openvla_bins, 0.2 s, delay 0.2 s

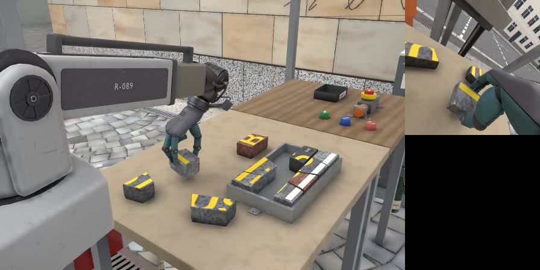R -51 58 989, 3 91 41, -84 25 -49, 51, tips 16 13 122, 24 79 123, 7 79 123, -9 29 72, -16 30 61. Base. Camera 533, -2 -91 -41

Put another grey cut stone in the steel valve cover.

168 118 137 129 166 145 100 128 128 128 128 128 128 128 128 128 128 128 127 128 128 127 128 128 128
